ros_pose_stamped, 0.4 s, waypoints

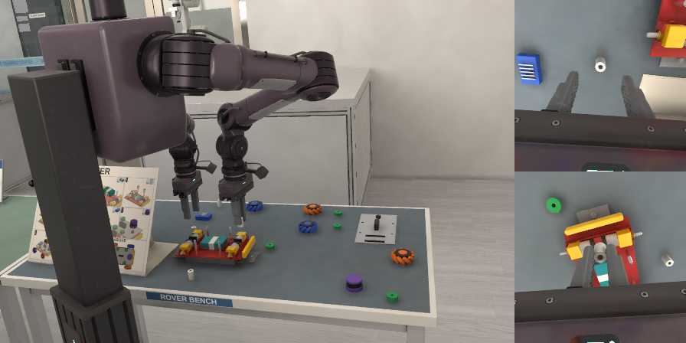R 330 -18 926, 0 0 -100, -95 -31 0, 14. L 350 233 880, 0 0 -100, -90 -43 0, 52. Base. Camera -490 -967 1482, 65 69 -32, 70 -71 -9
right_pose: {position: {x: 0.3304, y: -0.0180, z: 0.9261}, orientation: {x: -0.809, y: 0.587, z: 0.000, w: 0.000}}
right_gripper: {position: 0.0144}
left_pose: {position: {x: 0.3503, y: 0.2330, z: 0.8797}, orientation: {x: 0.846, y: -0.533, z: 0.000, w: 0.002}}
left_gripper: {position: 0.0522}
base: {forward: 0.0000, left: 0.0000, turn_left: 0.000}

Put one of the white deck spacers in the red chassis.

right_pose: {position: {x: 0.2716, y: 0.0119, z: 0.9184}, orientation: {x: -0.858, y: 0.514, z: -0.001, w: 0.000}}
right_gripper: {position: 0.0001}
left_pose: {position: {x: 0.3497, y: 0.2328, z: 0.8658}, orientation: {x: 0.846, y: -0.533, z: 0.001, w: 0.001}}
base: {forward: 0.0006, left: 0.0000, turn_left: 0.000}
